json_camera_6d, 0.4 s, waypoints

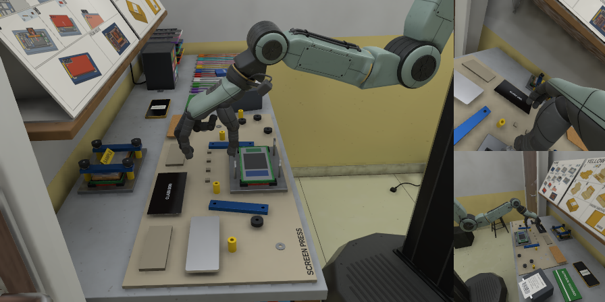R -38 -4 817, 3 86 51, -100 2 2, 75, tips 20 9 149, 31 104 150, 8 104 150, -13 48 80. Base. Camera 504, -3 -86 -50
{"arm": {"position": [-0.038, -0.004, 0.817], "rotation": [-0.005, 0.506, -0.863, -1.000, 0.019, 0.017], "gripper": 0.075, "thumb": [0.020, 0.009, 0.149], "index": [0.031, 0.104, 0.150], "middle": [0.008, 0.104, 0.150], "ring": [-0.013, 0.048, 0.080]}, "base": [0.000, 0.000, 0.000]}

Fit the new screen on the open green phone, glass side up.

{"arm": {"position": [-0.115, 0.024, 0.793], "rotation": [-0.020, 0.498, -0.867, -1.000, 0.009, 0.028], "gripper": 0.075, "thumb": [0.020, 0.009, 0.149], "index": [0.030, 0.104, 0.150], "middle": [0.008, 0.104, 0.150], "ring": [-0.013, 0.048, 0.079]}, "base": [0.000, 0.000, 0.001]}
